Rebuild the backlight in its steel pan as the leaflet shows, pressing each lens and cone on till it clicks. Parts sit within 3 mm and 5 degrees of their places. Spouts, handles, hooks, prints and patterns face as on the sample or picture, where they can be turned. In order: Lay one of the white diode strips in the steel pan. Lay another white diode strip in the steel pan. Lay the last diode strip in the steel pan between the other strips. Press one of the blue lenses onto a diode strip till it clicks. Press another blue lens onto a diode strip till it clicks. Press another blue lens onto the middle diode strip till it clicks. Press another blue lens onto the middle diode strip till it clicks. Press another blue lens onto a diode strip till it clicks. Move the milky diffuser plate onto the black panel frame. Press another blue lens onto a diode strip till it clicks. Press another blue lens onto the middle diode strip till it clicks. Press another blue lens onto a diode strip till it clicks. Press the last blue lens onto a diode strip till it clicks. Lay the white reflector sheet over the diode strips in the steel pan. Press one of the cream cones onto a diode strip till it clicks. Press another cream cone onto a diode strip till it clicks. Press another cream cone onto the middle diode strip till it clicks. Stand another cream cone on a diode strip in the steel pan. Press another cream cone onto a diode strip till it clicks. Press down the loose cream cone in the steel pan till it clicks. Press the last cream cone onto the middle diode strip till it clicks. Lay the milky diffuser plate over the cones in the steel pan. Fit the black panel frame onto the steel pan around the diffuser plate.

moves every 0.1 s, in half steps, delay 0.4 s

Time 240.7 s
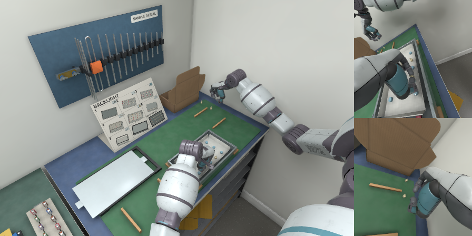C541 R568710537500600500457500590007t524539633i527578635m509554592e649689430 L537727416500600500443500418000t524456632i527428635m509445579e487694291

hold
hold
hold
L500506500
L500512500
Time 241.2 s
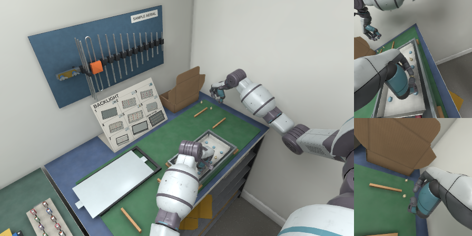C541 R568710537500600500457500590007t524539633i527578635m509554592e649689430 L537728417500600500443500418000t524456632i527428635m509445579e487694291

L500514498
L500512500
hold
hold
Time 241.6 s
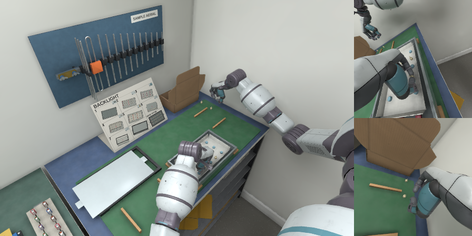C541 R568710537500600500457500590007t524539633i527578635m509554592e649689430 L536729417500600500443500418000t524456632i527428635m509445579e487694291

hold
L498506500t502491496i502509496m500499500
L498508500t503485493i503515493
L500514500t503482491i503518490
